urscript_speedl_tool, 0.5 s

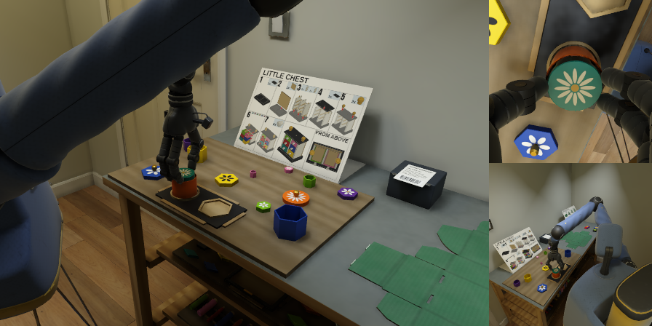R -152 453 924, -1 100 1, -46 0 -89, 54, tips 0 -35 177, 15 41 178, -15 41 178. Base. Camera 545, 1 42 91, 100 -2 0

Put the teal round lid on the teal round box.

speedl(in_tool([0.000, 0.000, 0.000, 0.00, 0.00, 0.00]), a=5)
rq_move(147)
set_thumb([0.000, -0.018, 0.001])
set_index([0.000, 0.012, 0.000])
set_middle([0.000, 0.012, 0.000])
set_base([0.000, 0.000, 0.000])
